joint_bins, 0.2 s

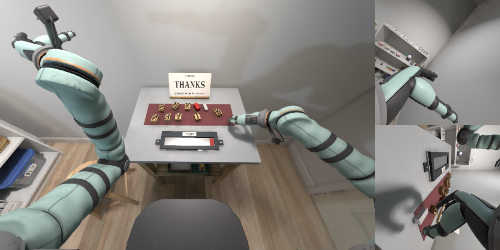R joints 25 63 -21 120 82 -52 -47, 502 -221 51, 67 -1 -74, 2 100 0, 34, tips 13 7 105, 13 71 105, 6 37 62. L joints 50 8 4 134 89 112 -117, 512 333 370, 98 21 -3, 21 -98 0, 81, tips 13 10 103, 18 -89 104, 3 -89 105. Torso joints 193. Base. Head 0 45. Camera 170 -1 499, 56 0 -83, 0 -100 0

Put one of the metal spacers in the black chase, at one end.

125 126 127 125 126 132 119 108 128 128 128 128 128 128 128 128 128 128 128 128 128 128 128 128 255 128 128 128 128 128 128 128 128 128 128 128 128 128 128 128
